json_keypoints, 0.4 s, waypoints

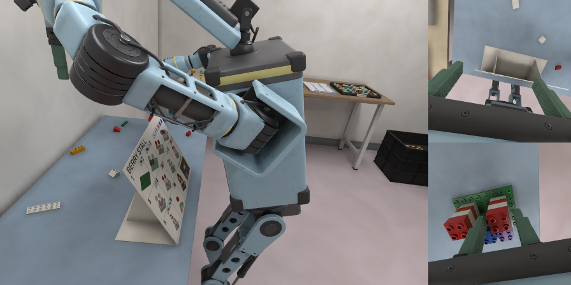R 453 -565 82, 0 0 -100, 4 -100 0, 43. L 465 180 500, 0 0 -100, 2 -100 0, 110. Base. Camera 126 827 681, -2 -88 -47, -99 -3 9
{"right": {"points": [452.1, -564.9, 202.3, 451.5, -533.6, 82.2, 453.7, -596.9, 82.4]}, "left": {"points": [465.7, 179.7, 620.3, 466.7, 114.8, 500.2, 464.1, 244.7, 500.3]}, "base": [0.0, 0.0, 0.000]}

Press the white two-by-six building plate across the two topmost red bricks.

{"right": {"points": [450.8, -564.8, 214.4, 450.9, -533.4, 94.4, 453.8, -596.6, 94.5]}, "left": {"points": [465.0, 180.0, 621.2, 465.7, 115.0, 501.2, 463.2, 244.9, 501.2]}, "base": [-0.2, 0.4, 0.000]}
